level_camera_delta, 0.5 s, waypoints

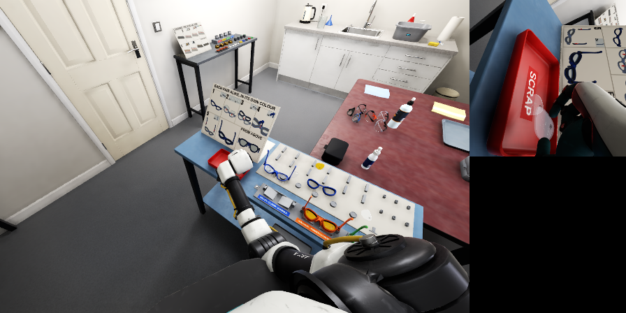R 24 670 552, 34 91 23, -52 -3 86, 18, tips 17 25 107, 17 71 108, 6 45 65, -10 42 57, -21 41 52. Base. Head -23 47. Camera 714, 0 73 68, 100 0 0

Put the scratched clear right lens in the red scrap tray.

R457502522501475501485t500504499i501496499m500500500r500500500l500500500 B500500500
